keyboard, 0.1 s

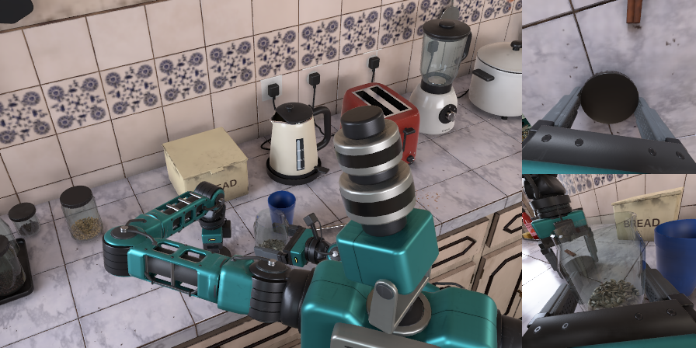R -20 1002 1014, -86 18 48, 49 1 87, 90. L -161 1037 994, 0 100 0, -3 0 100, 84. Camera 1060, -2 61 79, 100 4 0

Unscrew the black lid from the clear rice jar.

R> x10 L> f2 x10
